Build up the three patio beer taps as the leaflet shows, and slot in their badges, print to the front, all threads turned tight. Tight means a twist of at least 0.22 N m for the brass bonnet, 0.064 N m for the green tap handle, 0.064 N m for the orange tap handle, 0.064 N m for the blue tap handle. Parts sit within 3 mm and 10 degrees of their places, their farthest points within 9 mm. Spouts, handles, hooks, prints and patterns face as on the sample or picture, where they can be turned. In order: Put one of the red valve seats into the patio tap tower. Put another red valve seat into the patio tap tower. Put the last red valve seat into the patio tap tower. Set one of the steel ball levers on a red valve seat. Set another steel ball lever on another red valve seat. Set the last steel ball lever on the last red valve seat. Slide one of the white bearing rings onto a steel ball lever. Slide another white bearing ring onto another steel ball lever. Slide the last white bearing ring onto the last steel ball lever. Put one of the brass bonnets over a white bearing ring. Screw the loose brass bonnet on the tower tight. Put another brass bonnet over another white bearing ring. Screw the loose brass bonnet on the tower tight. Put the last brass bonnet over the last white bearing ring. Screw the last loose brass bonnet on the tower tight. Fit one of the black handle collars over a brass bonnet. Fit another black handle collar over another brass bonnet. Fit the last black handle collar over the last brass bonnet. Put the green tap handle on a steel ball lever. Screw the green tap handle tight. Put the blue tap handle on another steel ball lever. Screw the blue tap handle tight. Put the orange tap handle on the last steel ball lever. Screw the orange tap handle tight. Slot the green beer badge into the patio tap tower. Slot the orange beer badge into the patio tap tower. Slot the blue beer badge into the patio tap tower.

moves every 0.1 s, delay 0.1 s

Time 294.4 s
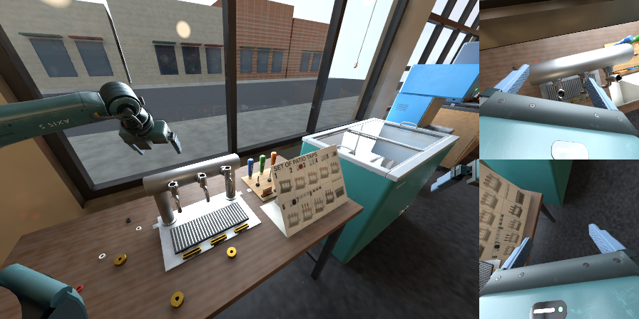C530 R625565319531585543582500442110e630538225 L430565372495585553600500508110e379527291 E515530

L489506508500501500460
L479510515500503500460
L469514520500507500460
L463518524499512500464
L460520524499516501500
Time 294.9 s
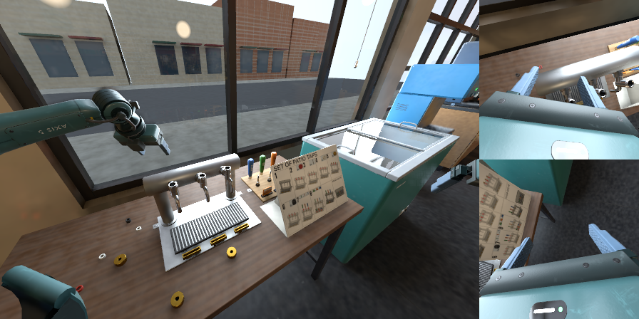C530 R625565319531585543582500442110e630538226 L417571381501585552600500498068e376532289 E515530

L461522523500518501500
L464523522500519501500
L466525520499519501500
L468528519499519501500
L470531518500519501500
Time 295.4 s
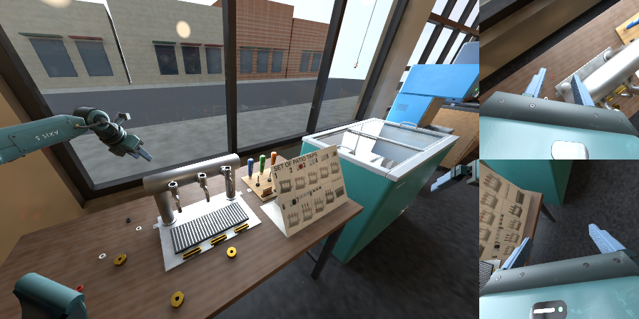C530 R625565319531585543582500442110e630538226 L398584392519586547593500464050e377537292 E515530

L472534516500520501500
L476540513499519501500
L481544511499518501500
L489549508500516501500
L497552504500514501500
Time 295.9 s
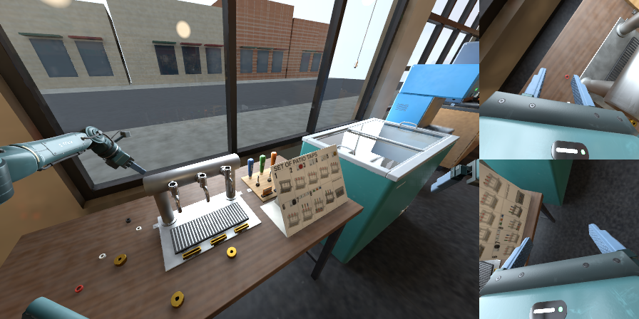C530 R625565319531585543582500442110e630538225 L387606399533586538576500435050e388546307 E515530

L506553498500509501500
L515552494
L522548491
L526544489
L525537488500500500500
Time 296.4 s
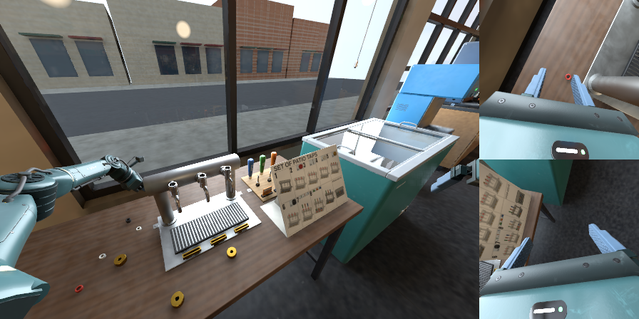C530 R625565319531585543582500442110e630538226 L396633396535587535571500429050e392558308 E515530

L522530489
L514523493
L506517497
L501509500
hold
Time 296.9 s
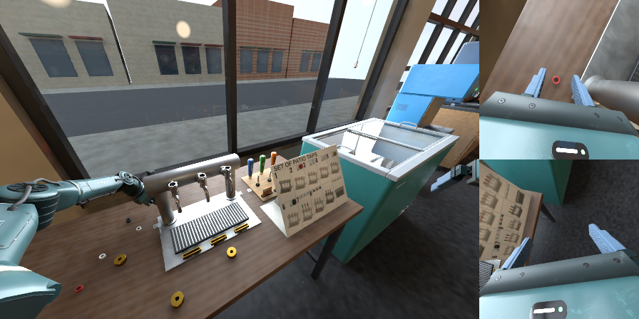C530 R625565319531585543582500442110e630538225 L402645393535587535571500429050e392562308 E515530

L500500500
L500500500
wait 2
L499501500500500500484
L498502499
L498507499
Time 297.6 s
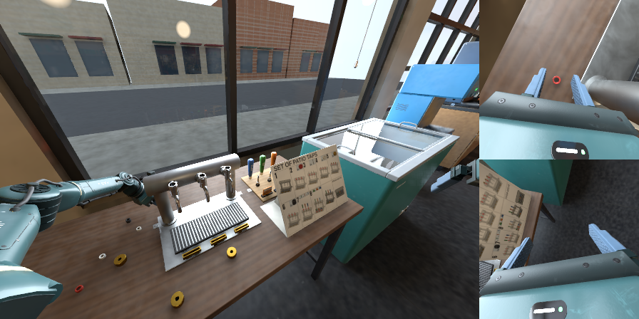C530 R625565319531585543582500442110e630538226 L402645393535587535571500429041e392562308 E515530

L499512500
L501516500
L500517500
L500512500
L500507500
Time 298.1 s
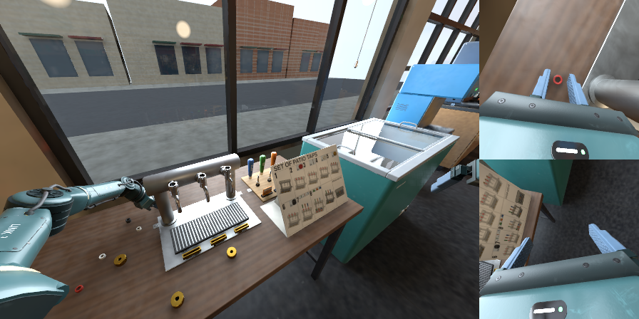C530 R625565319531585543582500442110e630538226 L401652393535587535571500429034e396568309 E515530

L500506500
hold
hold
L500501500
L500496500
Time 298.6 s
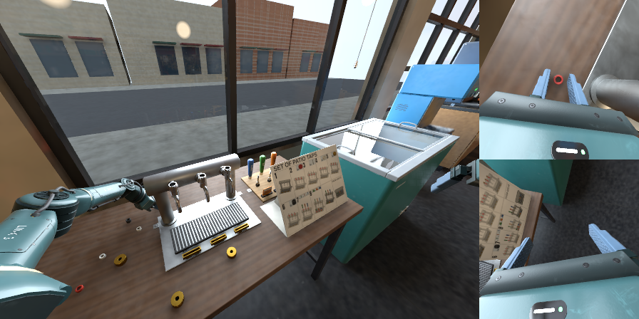C530 R625565319531585543582500442110e630538226 L401652393536586535571500429034e396568309 E515530

L500495500
hold
hold
hold
L499500500500500500466
hold
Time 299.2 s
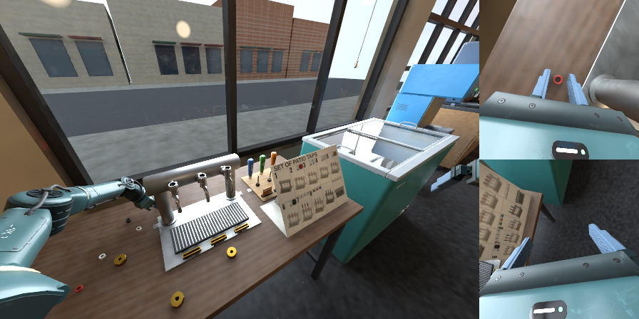C530 R625565319531585543582500442110e630538225 L401650393535587535571500429034e395566309 E515530

L500500500
hold
hold
hold
hold
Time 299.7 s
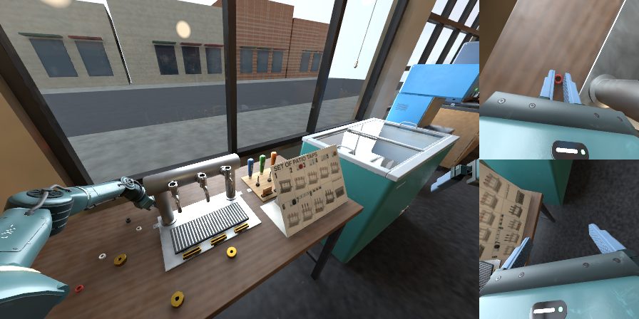C530 R625565319531585543582500442110e630538226 L401650393535587535571500429017e395566309 E515530

hold
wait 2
L500494500e498492501
L499486500500501500500
L492475498500505500500
L485467495500510500500
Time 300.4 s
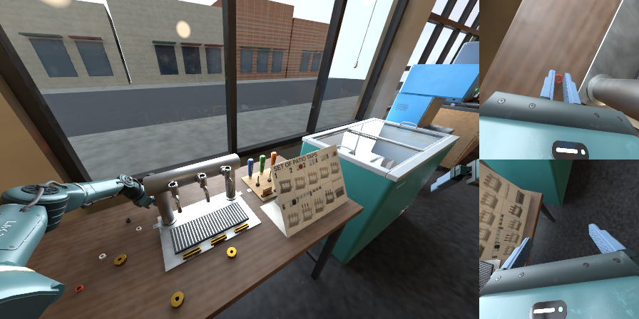C530 R625565319531585543582500442110e630538225 L400645392536587534568500427017e393562308 E515530

L481458493500513500500
L482453492500516500500
L485451491499518500500
L488450490499518500500
L494449489499518500500
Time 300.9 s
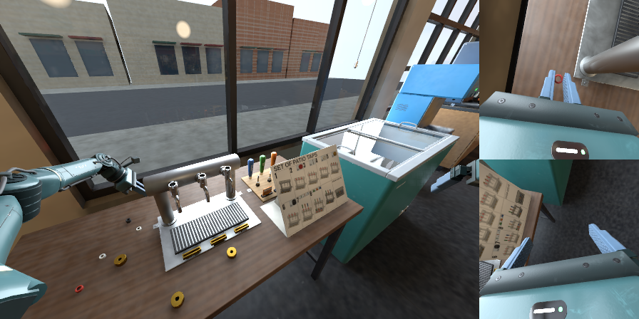C530 R625565319531585543582500442110e630538225 L392620388545587522544500410017e388553306 E515530

L499449488500518500500
L508450487500518500500
L515451487499518500500
L523454487499517500500
L531458488500516500500e497481494
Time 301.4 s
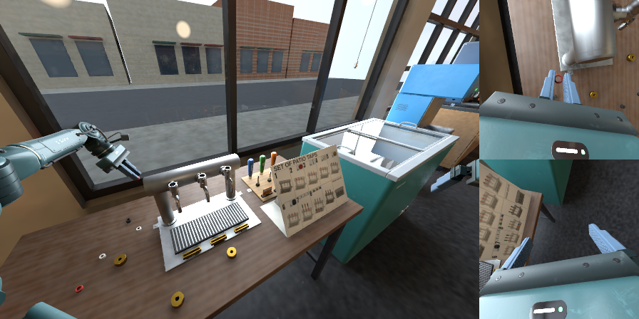C530 R625565319531585543582500442110e630538225 L397593381549587506512500401017e386542304 E515530

L538464489500512500500e496483492
L542469489500507500500e495487493
L545475491e496490494
L548479492500501499500
L551483493
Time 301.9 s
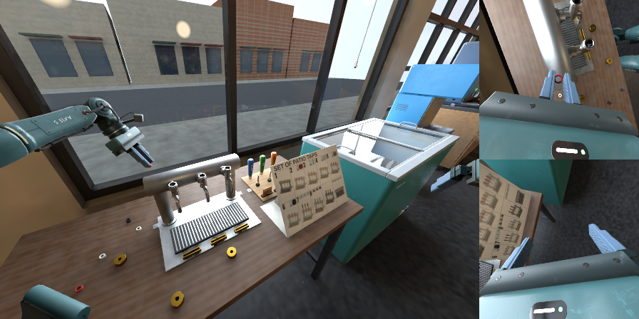C530 R625565319531585543582500442110e630538226 L420577375549587500500501400017e384535301 E515530

L552487494
L553491496
L552494497
L549501497e512493510
L543507498
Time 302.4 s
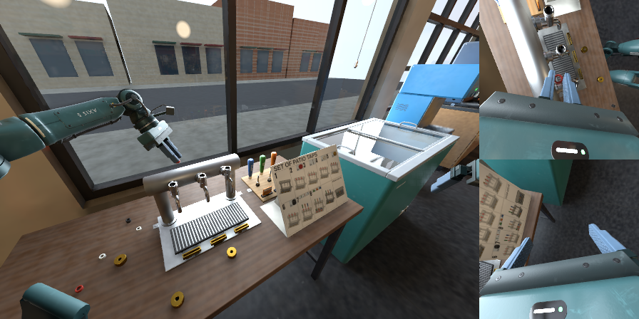C530 R625565319531585543582500442110e630538226 L447573373549587500499500400017e389532305 E515530

L530515500500500499500
L517521501
L507521501
L502516500
L500508500
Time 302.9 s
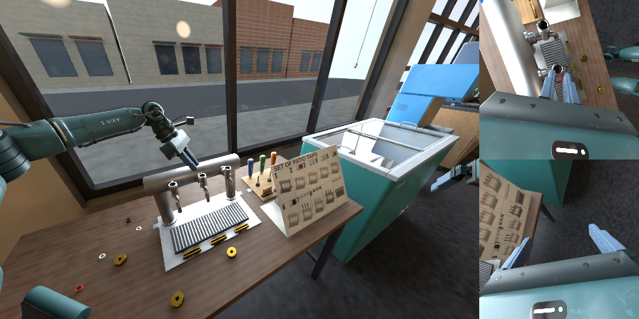C530 R625565319531585543582500442110e630538225 L457582373550587500500500400017e392534308 E515530

L500503500
hold
hold
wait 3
L505500500
L510501501
